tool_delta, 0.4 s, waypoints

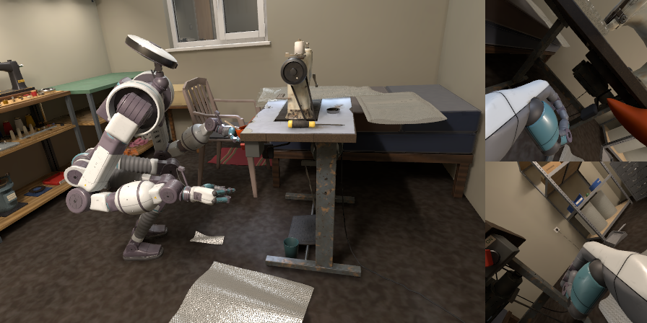R -99 624 1176, 87 20 45, 46 -2 -89, 0, tips 29 54 101, 26 60 154, 8 54 93. L -50 569 1647, 23 26 -94, -94 -19 -28, 0, tips 24 -48 133, 28 -65 135, 9 -55 85. Base. Camera 1132, -3 39 92, 100 8 0

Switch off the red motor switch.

R545501491500501500500t500501499i500501500m500501500 L543509488500501500500t501498499i500502499m500500499 B500500500
